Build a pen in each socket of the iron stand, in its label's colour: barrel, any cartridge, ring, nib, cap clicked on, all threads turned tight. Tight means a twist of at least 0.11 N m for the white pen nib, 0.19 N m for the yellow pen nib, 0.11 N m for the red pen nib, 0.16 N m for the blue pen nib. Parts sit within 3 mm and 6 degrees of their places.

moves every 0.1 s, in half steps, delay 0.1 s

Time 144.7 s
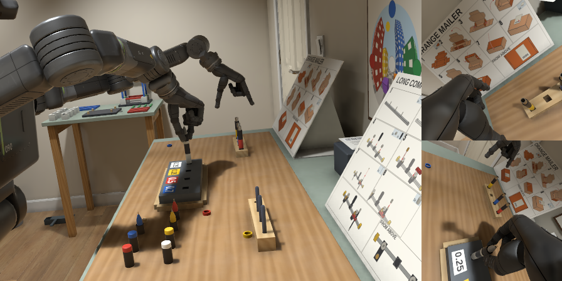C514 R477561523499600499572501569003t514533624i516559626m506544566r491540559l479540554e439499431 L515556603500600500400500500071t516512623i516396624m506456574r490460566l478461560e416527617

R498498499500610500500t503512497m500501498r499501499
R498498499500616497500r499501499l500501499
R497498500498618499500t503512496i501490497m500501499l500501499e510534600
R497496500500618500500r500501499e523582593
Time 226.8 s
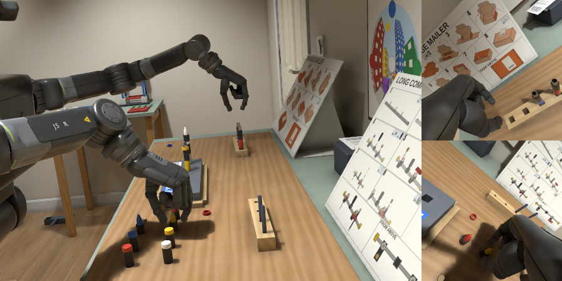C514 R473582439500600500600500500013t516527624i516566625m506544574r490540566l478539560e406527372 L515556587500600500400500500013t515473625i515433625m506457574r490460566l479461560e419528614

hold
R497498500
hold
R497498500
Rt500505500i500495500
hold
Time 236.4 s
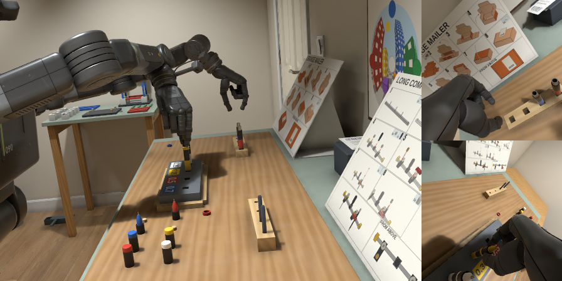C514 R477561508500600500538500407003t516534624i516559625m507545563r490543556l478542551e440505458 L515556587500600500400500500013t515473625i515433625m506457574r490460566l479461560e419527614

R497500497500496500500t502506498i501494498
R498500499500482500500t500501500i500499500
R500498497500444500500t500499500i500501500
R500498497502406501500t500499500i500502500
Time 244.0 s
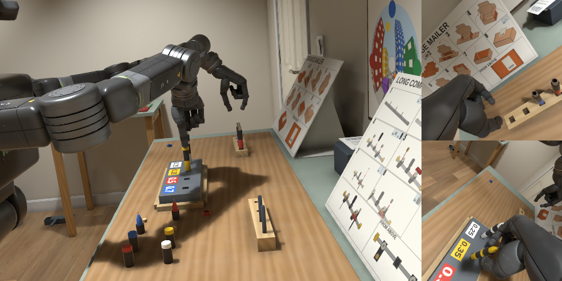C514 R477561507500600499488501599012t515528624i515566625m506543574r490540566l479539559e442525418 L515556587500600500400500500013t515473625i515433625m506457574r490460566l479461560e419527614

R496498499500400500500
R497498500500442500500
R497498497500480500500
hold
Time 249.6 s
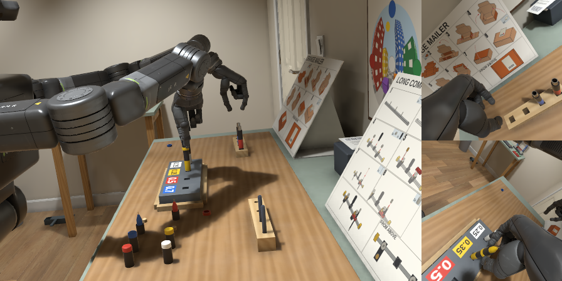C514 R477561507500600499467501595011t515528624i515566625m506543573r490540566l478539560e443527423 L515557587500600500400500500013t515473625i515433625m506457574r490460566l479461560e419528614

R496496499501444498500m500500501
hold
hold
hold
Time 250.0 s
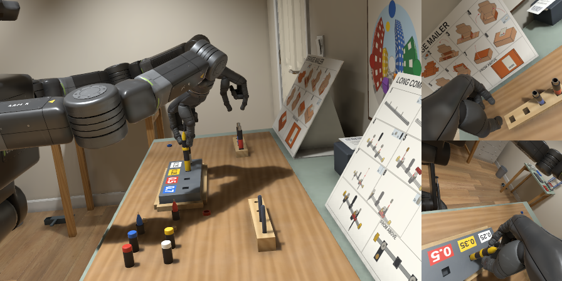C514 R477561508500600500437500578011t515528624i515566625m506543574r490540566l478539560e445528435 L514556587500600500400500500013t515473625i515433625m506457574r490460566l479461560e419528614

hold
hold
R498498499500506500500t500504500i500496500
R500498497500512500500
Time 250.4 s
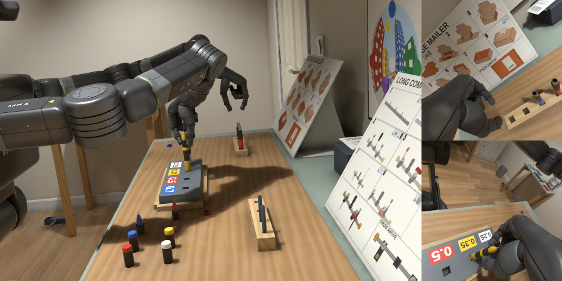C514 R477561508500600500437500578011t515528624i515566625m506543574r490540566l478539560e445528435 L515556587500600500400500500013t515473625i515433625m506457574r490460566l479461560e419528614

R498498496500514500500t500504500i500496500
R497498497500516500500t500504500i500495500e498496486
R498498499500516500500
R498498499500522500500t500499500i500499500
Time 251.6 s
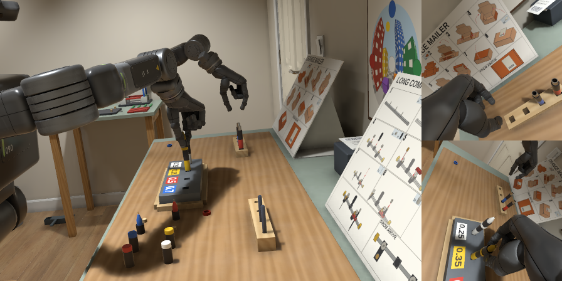C514 R477561508500600499552500586002t514534624i516559625m506544569r490540561l479540556e439517413 L514556587500600500400500500013t515473625i515433625m506457574r490460566l479461560e419528614

R498498499500594500500m500500497r500500497l500500498e509486533
R500498500500600500500
R498498499500608500500t504511497m500500497r500501498l500501498
R497498500500614500500
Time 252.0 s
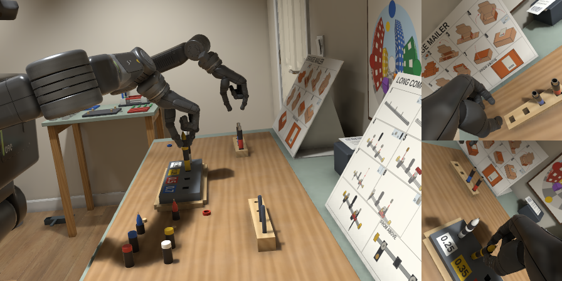C514 R477561507499600500594501535002t514534624i516559625m507544566r491540558l479540553e440512418 L515556587500600500400500500013t515473625i515433625m506457574r490460566l479461560e419527614

R497498500500616500500m500501498r499501499l500501498e511468604
R498498499500618500500e506470610
R497498497499618502500m500501498r500501499l500501499e500474612 Le500502500
R497498497499618502500
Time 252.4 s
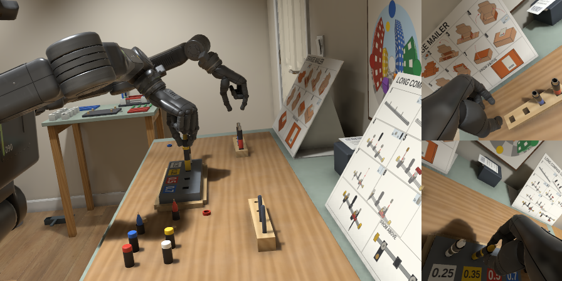C514 R477561507500600501590500456003t514534624i516559625m507545564r490541557l478541551e442506437 L514557587500600500400500500013t515473625i515433625m506457574r490460566l479461560e419527614

R497498497499616502500
R496498499499588502500r499501499
R496498499499546502500
Rt503509498i501492498r499502499
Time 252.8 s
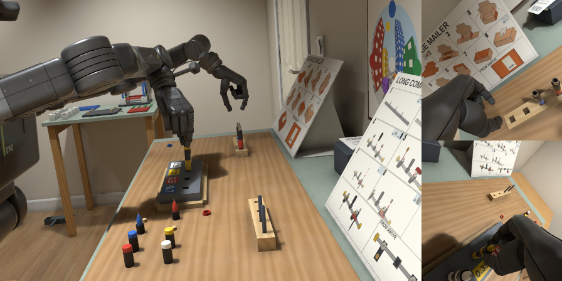C514 R478561508500600500541500409003t515534624i516559625m507545562r490542556l478542551e441508455 L515557587500600500400500500013t515473625i515433625m506457574r490460566l479461560e419528614

Rt503505499i501496499m500500501r500501500
Rt502504499i500497499m500499502r500500502l501499501
Rm500499503l501499502
R497498497500498500500t501503499i500497499m500500502
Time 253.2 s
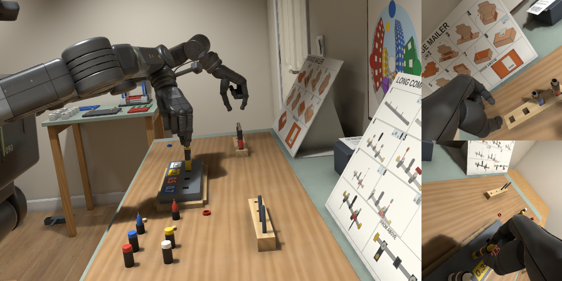C514 R477561508500600500540500408003t516534624i516560625m507544564r490542557l478541552e441508457 L514556587500600500400500500013t515473625i515433625m506457574r490460566l479461560e419527614

R497498497500494500500t500501500i500499500m500501499r500500499l500501499
R497498497500480500500t500499500i501500500m500500498e499490489
R498498499500442500500t500498500i500501500m500500498
R498498499500404500500t500498500i500502500m500500499e495464429
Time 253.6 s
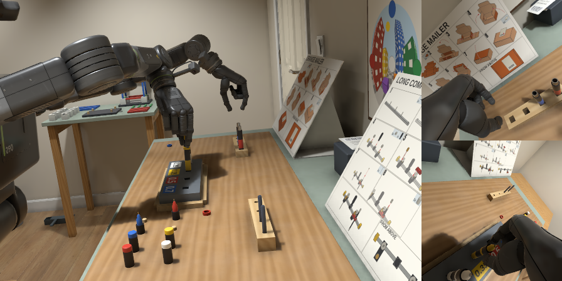C514 R477561508500600500549500413005t515533624i516561626m507545563r490542557l478542551e441507456 L515556587500600500400500500013t515473625i515433625m506457574r490460566l479461560e419527614

R498498496502384501500t500497500i499502500
R497496497502382501500t500496500i500503500
R497496497502382501500t500497500e493504394
R497498497501380498500m500500501
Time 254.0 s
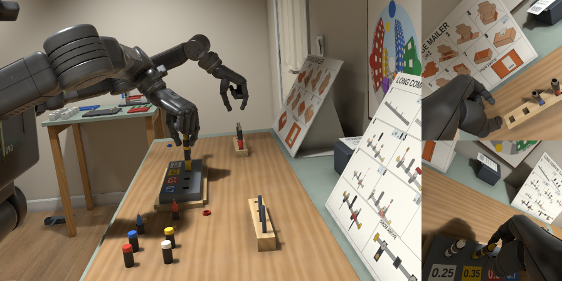C514 R477561508499600500597501474010t515529624i515564626m507545563r490542557l478542551e441503438 L514556587500600500400500500013t515473625i515433625m506457574r490460566l479461560e419528614

R497498497501382498500m500499505r500498503l500499501
R498498499500386500500m500499506r500498506l501497503e490540417
R498498499500396500500i499500500m500500503l501498506
R500498497503404500500m499500506l500499504
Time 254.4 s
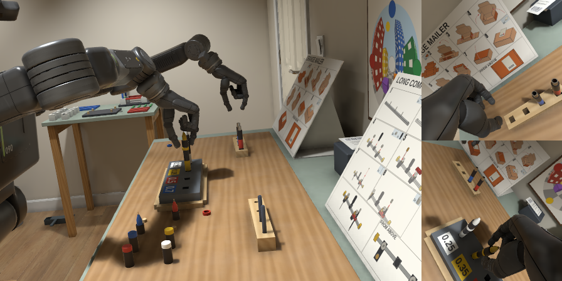C514 R477561507500600499585501552011t515528624i516565626m507544568r490540561l479540553e439508419 L515556587500600500400500500013t515473625i515433625m506457574r490460566l479461560e419528614

R500500497502408501500r500500502
R501498498502408501500m500500505r500500502l500500502
R498498499502408501500r500500502e511540512
R498498499500404500500r500500502
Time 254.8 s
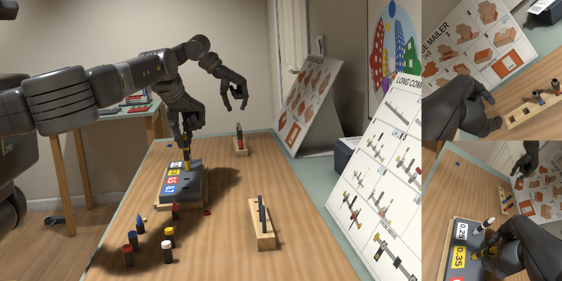C514 R477561508499600499536501593011t515528624i515565626m506543573r490540564l478540557e439517413 L515557587500600500400500500013t515473625i515433625m506457574r490460566l479461560e419527614

R498496499501400498500r500500502l501500501
R497500497500392500500
R497500497500386500500l500500501e524518598
R496498499501406498500
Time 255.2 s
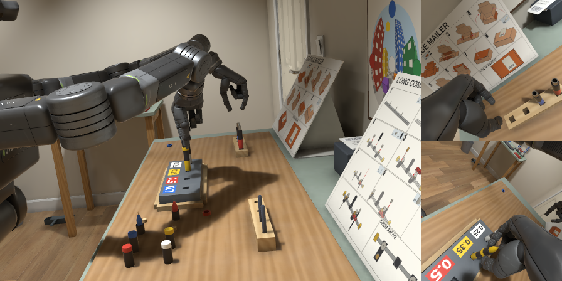C514 R477561507500600499466501594011t515528624i515565626m507544574r490540566l479540559e443525423 L515556587500600500400500500013t515473625i515433625m506457574r490460566l479461560e419527614

R497496500501450498500
R498498496500484500500
hold
hold
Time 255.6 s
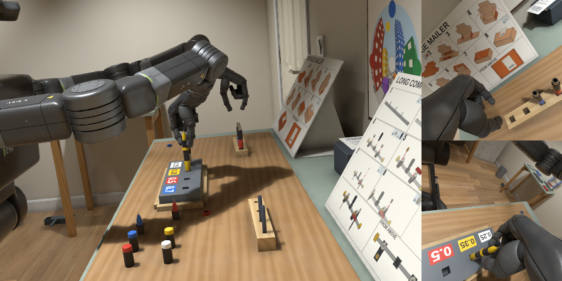C514 R477561508500600500437500578011t515528624i515565626m507544574r490540566l478540559e445526434 L514556587500600500400500500013t515473625i515433625m506457574r490460566l479461560e419528614

hold
R497498500
R497496500498504499500t500505500i501494500
R497496497498510499500
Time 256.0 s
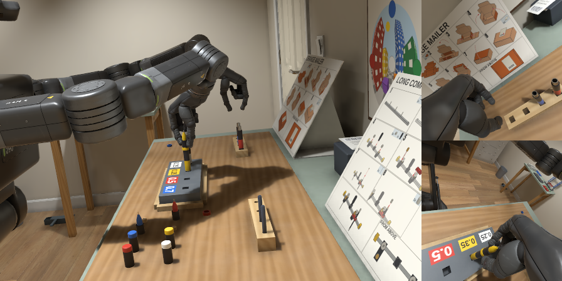C514 R477561508500600500437500578011t515528624i515565626m507544574r490540566l478540559e445526435 L515556587500600500400500500013t515473625i515433625m506457574r490460566l479461560e419528614

R498498496500514500500t500505500i501494500
R498498496500516500500t500504500i501494500
R498498499500514500500t500503499i500496499
R498498499501514498500t501507498i501492497m500500498r500500498l501500499
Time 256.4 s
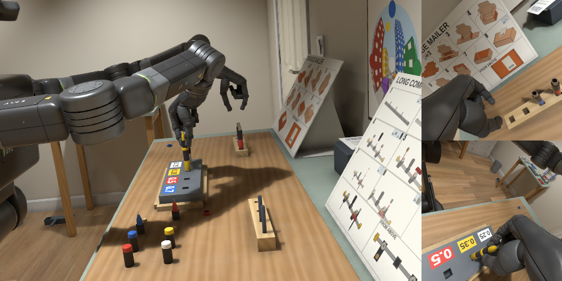C514 R477561507500600499445500583005t515532625i516559626m507544574r490540566l478540559e445526432 L515556587500600500400500500013t515473625i515433625m506457574r490460566l479461560e419528614

R498500499501536498500t501512496i501489495m500500497r500500497l501500497e493496464
R498500496500574500500m500500497
R498498496500600500500t502513496i502489496m500500497r500500497l501500497
R497496497501604498500m500500497r500500497e475454432
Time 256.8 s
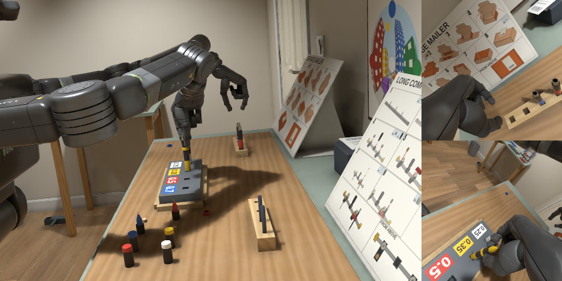C514 R477562507500600499478501598003t514533624i516558625m507544571r490540563l479540557e443525424 L515556587500600500400500500013t515473625i515433625m506457574r490460566l479461560e419527614

R496496499501596498500m500500497l500500498e475434452
R496498499503592500500m500500497r500500497l500500498
R497498500502588501500
R498498499502588501500t503512497m500500497r500501497l500501498e487434513
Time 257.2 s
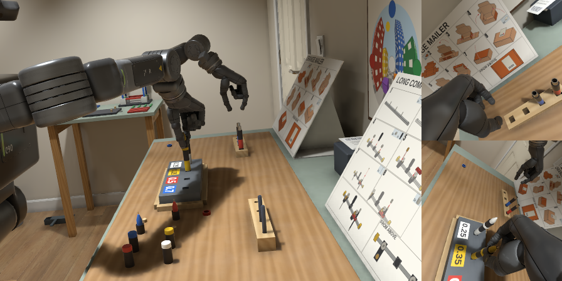C514 R477562507500600499543500590003t514533624i516558625m507544567r490540560l479540554e438514413 L514556587500600500400500500013t515473625i515433625m506457574r490460566l479461560e419528614

R498498499500588500500e497456523
R497498497500590500500m500500497r500501498l500501498e509488533
R497498500500598500500
R500498500500608500500
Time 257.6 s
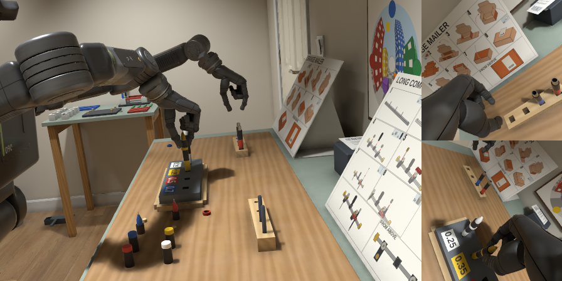C514 R477562507499600500588501548003t515533624i516558625m507544564r490541557l478541552e438506417 L514557587500600500400500500013t515473625i515433625m506457574r490460566l479461560e419527614

R498498499500616500500m500501499r499501499l500501499e511466598
R498498499500618500500
R497498497498618499500
R497498497499616502500r500502499
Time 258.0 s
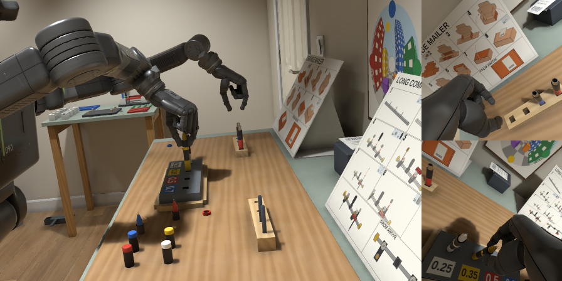C514 R478561508500600501596500471004t515533624i516558625m507545563r490542556l478542551e440500434 L514556587500600500400500500013t515473625i515433625m506457574r490460566l479461560e419527614

R496498499499616502500e508532602
R496498499499614502500
R493500499499580502500
R494498498499536502500
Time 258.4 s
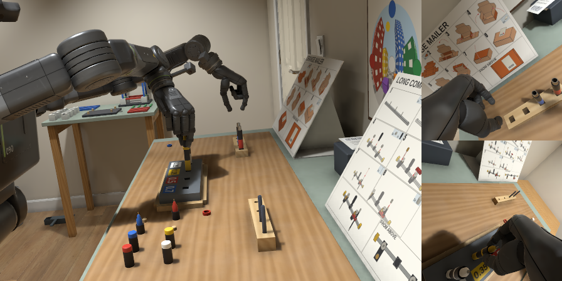C514 R478561508500600500547500412004t515533624i516558625m507545563r490543556l478542551e441505454 L515557587500600500400500500013t515473625i515433625m506457574r490460566l479461560e419528614

hold
R497498497502502501500
hold
hold
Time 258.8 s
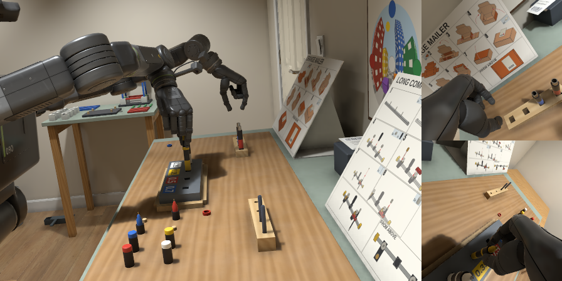C514 R477561507500600500539500408004t515533624i516558625m507545563r490543556l478542551e441507457 L514556587500600500400500500013t515473625i515433625m506457574r490460566l479461560e419528614

hold
R497498497500494500500t502507498i501493498
R497498497500480500500t500501500i500499500
R498498499501444498500t500499500i500501500
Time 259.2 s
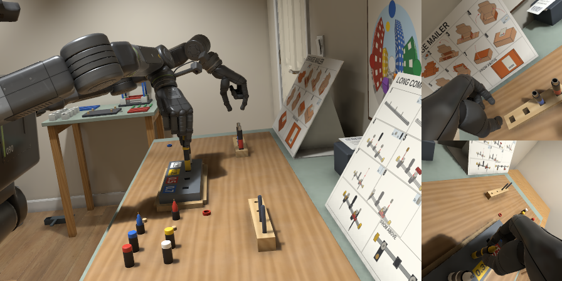C514 R477561508499600500542500409004t515533624i516559625m507545563r490543556l478542551e441507457 L515556587500600500400500500013t515473625i515433625m506457574r490460566l479461560e419528614

R498498499501406498500t500498500i500501500
R498498496500386500500t500498500i500502500e500484405
R498498496500382500500t500497500i500502500
R497498497500380500500t500497500i500503500e493504394
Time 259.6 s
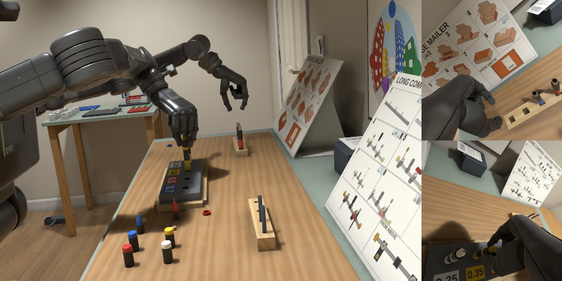C514 R477561507499600500589500453008t515530625i516561626m507545563r490543556l478542551e441504444 L515556587500600500400500500013t515473625i515433625m506457574r490460566l479461560e419528614

R496498499500380500500i500503500m500499505r500498504l500498504
R498496499500384500500i499503500m500499504l500499503e488528403
R498496499502388501500m499499507r500498507l501498505e486532415
R497498497502396501500r500500504e487528436
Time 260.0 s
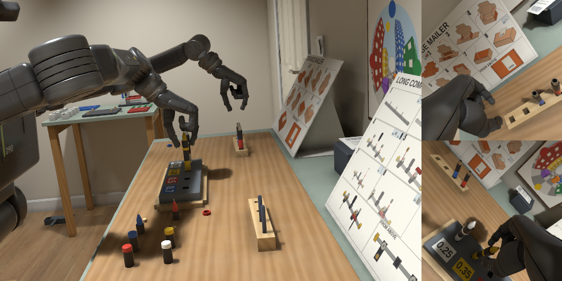C514 R477561508500600499594501535012t515528625i515565626m507544567r490541559l478541554e440507423 L515556587500600500400500500013t515473625i515433625m506457574r490460566l479461560e419528614

R500498497503406500500m500501504r500500504l500500502
R501498498503410500500m500500502r500500502l500500502
R500500497502412501500m500500502r500500502
R500498497502410501500m500500502r500500502e511540509
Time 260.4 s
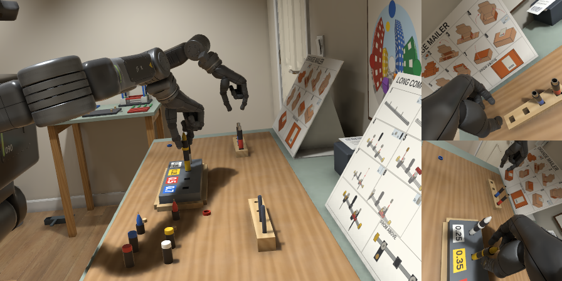C514 R477562508500600499552501585012t515528625i515566626m506544571r490541564l478540557e438514413 L514556587500600500400500500013t515473625i515433625m506457574r490460566l479461560e419528614

R498498499500406500500m500500502l500500502
R498496499501402498500m500500502r500499501
R496498499500396500500l501500501
R498498499500388500500e525522597
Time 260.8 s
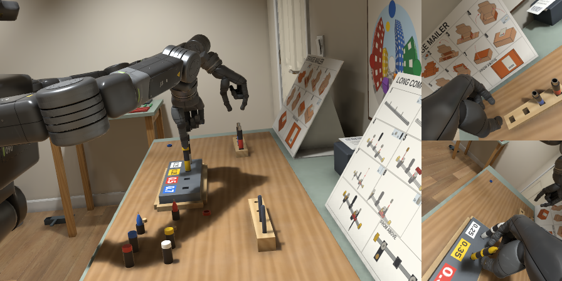C514 R477561507500600499489501599012t515528625i515566626m506544574r490540566l478539559e441523418 L515556587500600500400500500013t515473625i515433625m506457574r490460566l479461560e419528614

R497498500500396500500
R496496499501436498500
R495498496500474500500
hold
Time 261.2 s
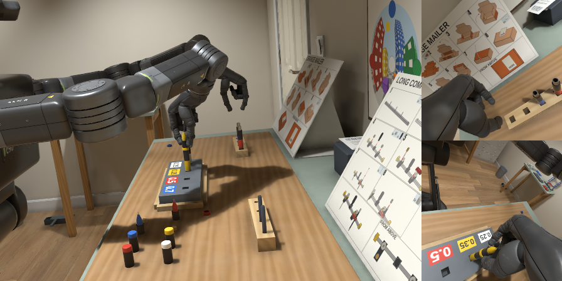C514 R477561508500600500436500577012t515528625i515566626m506544574r490540566l479539559e445526435 L515557588500600500400500500013t515473625i515433625m506457574r490460566l479461560e419527614

hold
hold
hold
R500498500501506498500t500505500i501495500
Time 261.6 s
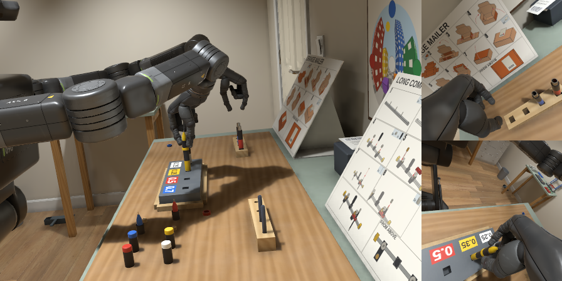C514 R477561507500600500435500576012t515528625i515566626m506544574r490540566l479539559e445526435 L515556587500600500400500500013t515473625i515433625m506457574r490460566l479461560e419527614

R498498499501512498500t500506500i501494500
R498498496500516500500t500506500i501494500
R497498497500516500500t499505500i500494500
R498498499500514500500t500502499i500496499
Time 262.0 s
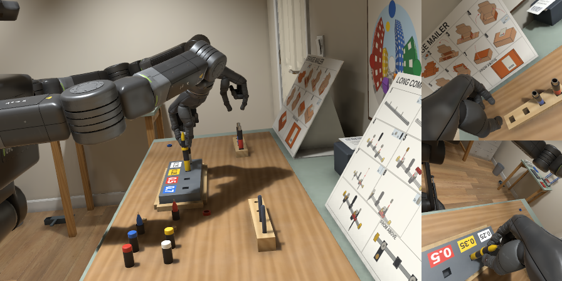C514 R477561508500600500442500581005t515533625i516561626m506544574r490540566l479539559e445526433 L515556587500600500400500500013t515473625i515433625m506457574r490460566l479461560e419527614

R498498499500520500500t501507497i501493497m500500499r500500499l500500499e497494482
R497498497498554499500t502511496i502489496m500500497r500500497l500500497
R498498496498590499500t502513496i502489496
R498496496501602498500m500500497r500500497l501500497e475470419
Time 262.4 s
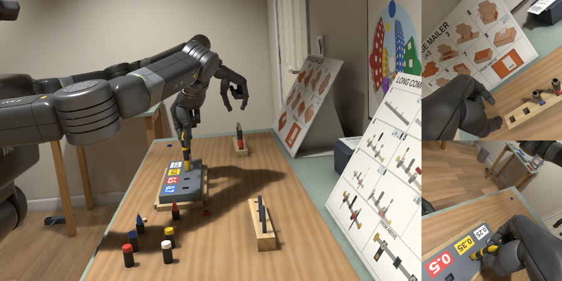C514 R477562508500600499467501594003t515533624i516559625m506544572r490540564l479539557e444525427 L515557588500600500400500500013t515473625i515433625m506457574r490460566l479461560e419527614

R497496497503602500500m500500497r500500497e475444439
R496496499503596500500m500500497l501501498
R497496500501590498500m500500497r500500497l500500498
R497498500500586500500e484434500
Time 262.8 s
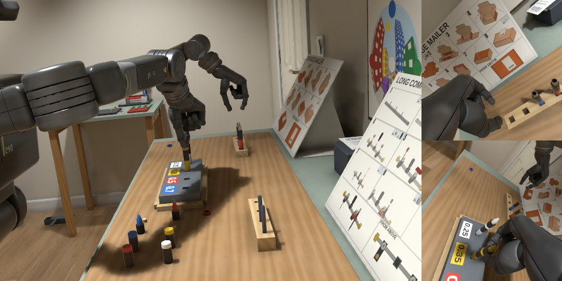C514 R477562507500600499535501594003t514533624i516559625m507544569r490540561l479540554e439516414 L514556587500600500400500500013t515473625i515433625m506457574r490460566l479461560e419527614

R498498499500588500500m500500497r500501497l500500498
R497498497502588501500e503474528
R498498499502594501500t503512497m500500497l500501498
R498498499500604500500m500500497r500501499
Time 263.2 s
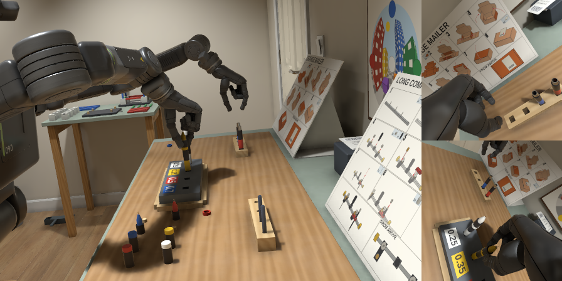C514 R477562507499600499582501557003t514533624i516559625m507544565r490541558l479540552e437505416 L514557587500600500400500500013t515473625i515433625m506457574r490460566l479461560e419528614

R498496499498612499500
R497498500500616500500
R498498499500618500500t504512496i501490497m500501500r499501499l500501500
R498498499500616500500e508498609
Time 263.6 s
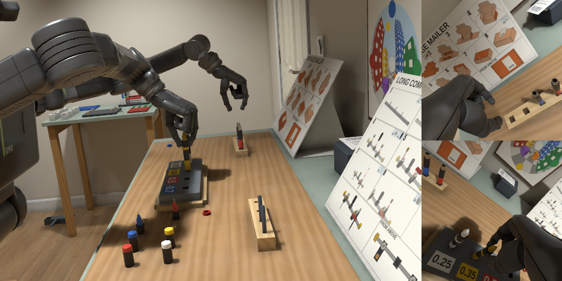C514 R477562508499600501599501484003t514533624i516559625m507544563r490541557l478541551e439500431 L514556587500600500400500500013t515473625i515433625m506457574r490460566l479461560e419528614

R497498497500616500500e509518607
R496498499499616502500
R494500498499600502500
R494498498499558502500
